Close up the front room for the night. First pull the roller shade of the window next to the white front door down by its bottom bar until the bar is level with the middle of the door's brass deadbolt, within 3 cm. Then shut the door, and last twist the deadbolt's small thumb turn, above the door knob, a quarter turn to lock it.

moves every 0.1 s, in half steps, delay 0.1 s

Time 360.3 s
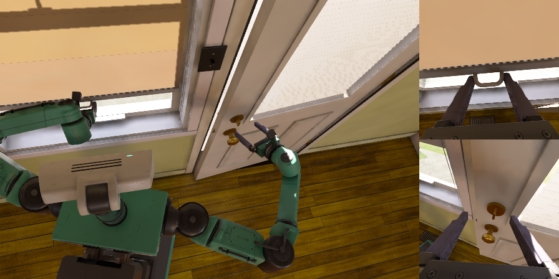C567 R567763367459556572587500550080e570723256 L421764381486570570598500520054e359719324

L497588501e507518512
L497580501e508516513
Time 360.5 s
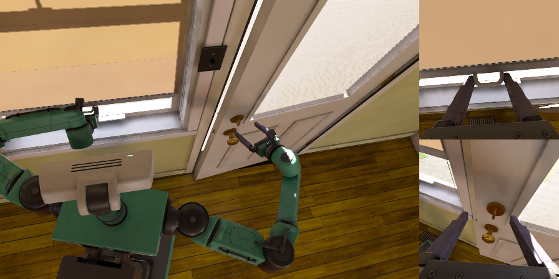C567 R567763367459556572587500550080e570723256 L421773381486570570598500520054e360721325

L497562501e508512513
L497544501
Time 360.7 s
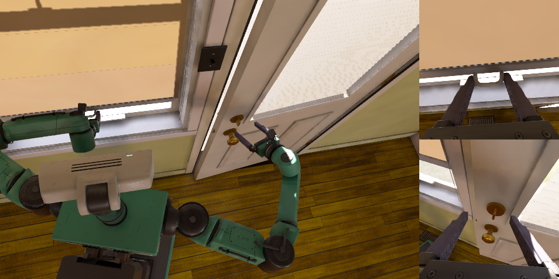C567 R567763367459556572587500550080e570722256 L421781381486570570598500520054e360723326

L497524501
L497510501
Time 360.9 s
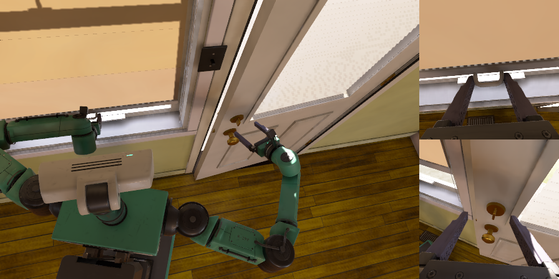C567 R567763367459556572587500550080e570722256 L421784381486570570598500520054e361723327

hold
hold
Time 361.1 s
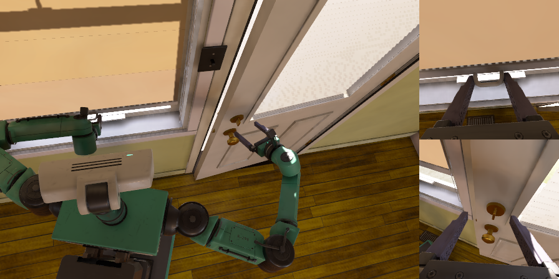C567 R567763367459556572587500550080e570722256 L422785381486570570598500520054e361723327

R493500517500500500460 L497502501500500500526
R487502534
